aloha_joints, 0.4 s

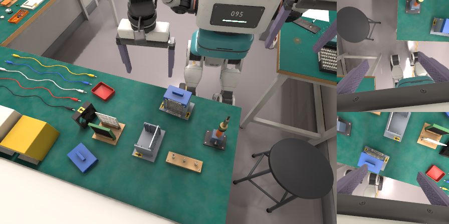R joints 140 35 -125 68 -53 103 -156, 499 -303 274, 0 0 -100, 0 -100 0, 128. L joints 154 12 -129 66 -28 104 -141, 424 121 362, 0 0 -100, 0 -100 0, 128. Torso joints 196. Base. Camera 910 -184 735, -49 -7 -87, -13 99 0
[2.693, 0.217, -2.253, 1.157, -0.494, 1.813, -2.466, 1.00, 2.439, 0.618, -2.184, 1.186, -0.933, 1.796, -2.718, 1.00, 0.196, 0.000, 0.000, 0.000]

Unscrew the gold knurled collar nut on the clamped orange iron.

[2.698, 0.220, -2.252, 1.162, -0.493, 1.813, -2.463, 1.00, 2.445, 0.622, -2.183, 1.193, -0.933, 1.798, -2.715, 1.00, 0.196, 0.093, -0.006, -0.113]
